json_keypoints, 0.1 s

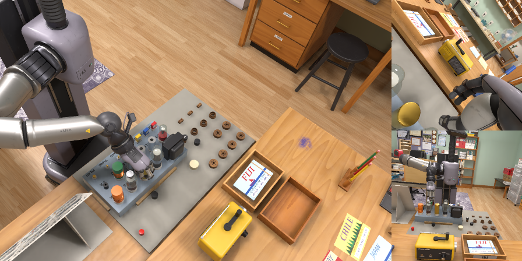R 496 -226 198, 2 2 -100, 99 -17 2, 28, tips 12 19 105, 20 60 106, 5 60 105, -8 34 55. Base. Camera 756 -594 1089, -17 54 -82, 89 44 11
{"arm": {"points": [492.8, -227.6, 317.8, 472.0, -221.5, 197.4, 519.3, -229.6, 198.4], "thumb": [12.5, 19.3, 104.6], "index": [20.4, 60.0, 105.6], "middle": [4.9, 59.6, 104.9], "ring": [-8.3, 33.9, 55.4]}, "base": [0.0, 0.0, 0.000]}

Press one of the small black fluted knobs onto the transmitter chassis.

{"arm": {"points": [517.6, -230.5, 291.8, 488.2, -224.6, 171.9, 546.6, -216.1, 172.6], "thumb": [12.5, 13.4, 104.5], "index": [20.4, 65.5, 105.5], "middle": [4.9, 65.1, 104.9], "ring": [-8.3, 34.0, 55.0]}, "base": [0.0, 0.1, 0.000]}
